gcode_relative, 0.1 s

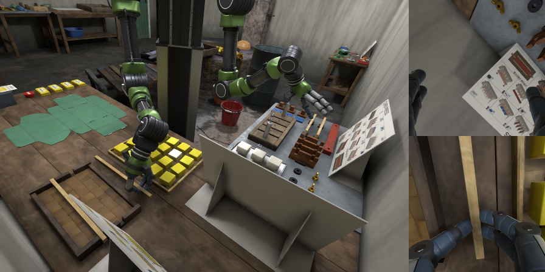R 577 -108 26, 0 0 -100, -77 64 0, 6, tips 0 -13 144, 12 10 146, -12 11 146. L 416 548 287, 61 56 -56, -77 25 -59, 126, tips 0 75 145, 12 -74 147, -12 -74 147. Base. Camera 1061 21 622, -80 12 -58, 7 99 11

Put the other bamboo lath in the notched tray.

T1 G91 G1 X-0.1 Y-0.2 Z5.5 A0.0 B0.0 C0.0 S0.0
